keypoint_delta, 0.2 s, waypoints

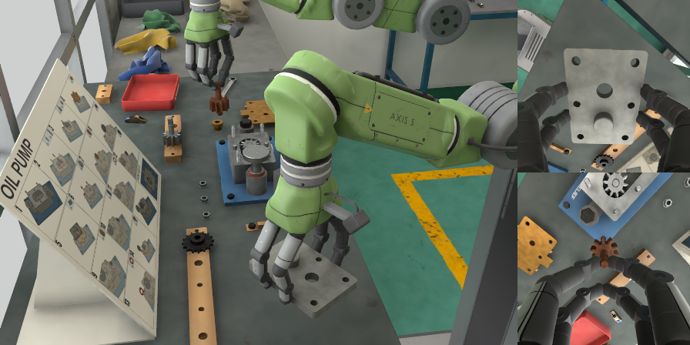R -106 450 1059, 1 100 0, -62 0 -79, 4, tips 18 -9 146, 18 11 146, -18 4 146, -18 -6 146. L 50 498 537, 0 100 0, -74 0 -67, 78, tips 19 47 147, 18 -46 147, -18 -46 147, -18 47 147. Base. Camera 606, -1 54 84, 100 2 0

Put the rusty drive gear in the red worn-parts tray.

R481505547494499498503499503t500517492i500476488m500478487r500522488 L501499500510500510488500490t500475497i500537492m500542490r500455490 B500500500
